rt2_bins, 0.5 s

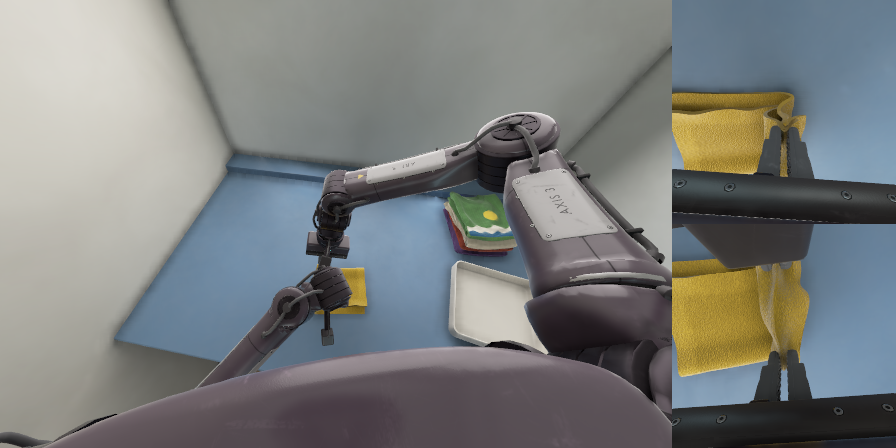R 430 -22 78, -9 18 -98, 20 97 16, 7. L 330 0 72, 23 12 -97, 17 97 17, 6. Base. Camera 128 -12 689, 59 -9 -80, -16 -99 0

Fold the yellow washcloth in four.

0 122 95 113 144 126 119 244 122 98 115 144 125 122 243 128 128 128
